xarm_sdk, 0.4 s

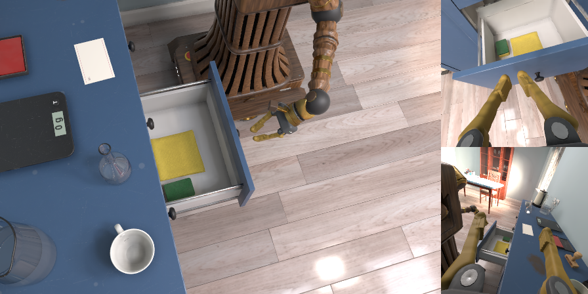R 448 -89 1027, -14 99 -7, 99 14 -1, 100. L 140 467 567, 73 0 -68, 0 -100 0, 14. Camera 465 864 1703, -17 -31 -93, -96 27 8
right.set_servo_cartesian([447.8, -89.2, 1027.4, -168.1, -86.0, 86.2])
right.set_gripper_position(850)
left.set_servo_cartesian([140.5, 466.8, 567.4, -179.6, -47.3, -0.5])
left.set_gripper_position(117)

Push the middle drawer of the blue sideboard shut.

right.set_servo_cartesian([448.1, -89.0, 1027.3, -168.9, -86.0, 86.9])
left.set_servo_cartesian([148.5, 465.1, 500.7, -179.8, -47.7, -0.3])
